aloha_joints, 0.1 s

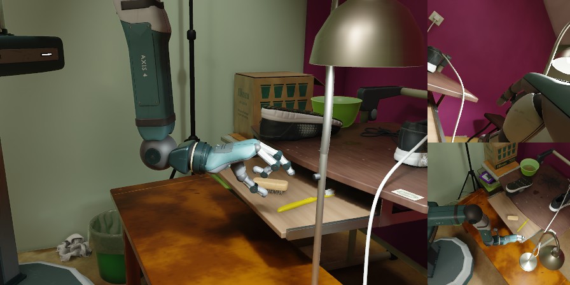R joints -7 80 97 -81 14, 681 99 649, 71 23 -66, 70 -11 71, 38, tips 15 10 124, 15 83 126, 6 44 74. Torso joints 550. Camera 799 -620 915, -31 92 -25, 95 32 0
[-0.122, 1.395, 1.688, -1.408, 0.241, 0.40, 0.015, 0.010, 0.124, 0.015, 0.083, 0.126, 0.006, 0.044, 0.074, 0.550]

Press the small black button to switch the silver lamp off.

[-0.075, 1.407, 1.681, -1.449, 0.393, 0.40, 0.015, 0.010, 0.124, 0.015, 0.083, 0.126, 0.006, 0.043, 0.074, 0.550]
